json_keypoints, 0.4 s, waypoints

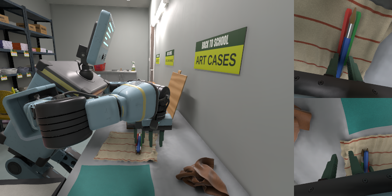R 518 -234 77, 1 11 -99, -99 -10 -2, 29. L 443 -129 30, 0 -3 -100, 100 3 0, 23. Base. Camera 495 -791 398, -3 97 -23, 100 3 2
{"right": {"points": [517.5, -247.1, 196.1, 542.4, -231.3, 77.3, 494.0, -236.1, 76.4]}, "left": {"points": [443.0, -126.3, 149.7, 464.8, -128.7, 29.8, 422.2, -130.2, 29.7]}, "base": [0.0, 0.0, 0.000]}

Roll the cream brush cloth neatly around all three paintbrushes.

{"left": {"points": [442.9, -126.1, 159.9, 464.7, -128.7, 40.0, 422.1, -130.2, 39.8]}, "base": [-0.1, -0.1, 0.000]}
